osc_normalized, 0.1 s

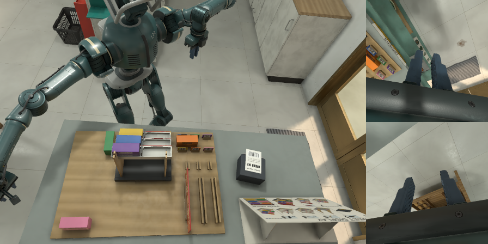R 279 -788 115, -22 -13 -97, 48 -88 1, 43. L 300 168 321, -1 -1 -100, -8 100 -1, 16. Base. Camera 878 -514 1086, -35 42 -84, 67 74 9

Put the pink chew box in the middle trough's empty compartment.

[0.000, 0.000, 0.000, 0.000, 0.000, 0.000, 0.21, 0.000, 0.000, 0.000, 0.000, 0.000, 0.000, 0.71, -0.017, -0.018, 0.090]
